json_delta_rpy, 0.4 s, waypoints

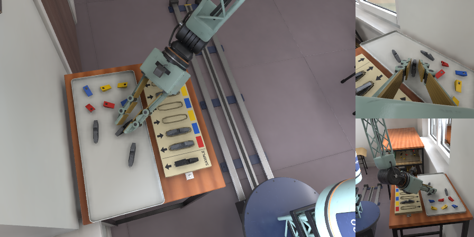R 705 -493 35, 69 43 -58, 53 -85 0, 28. Base. Camera 729 -169 805, -22 -36 -91, -96 26 13

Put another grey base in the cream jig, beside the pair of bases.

{"arm": {"position": {"x": 0.5, "y": 0.8, "z": 1.3}, "rotation": {"roll": 0.2, "pitch": 0.0, "yaw": -0.1}, "grip": 0.00}, "base": {"forward": 0.0, "left": 0.1, "turn_left": 0.0}}
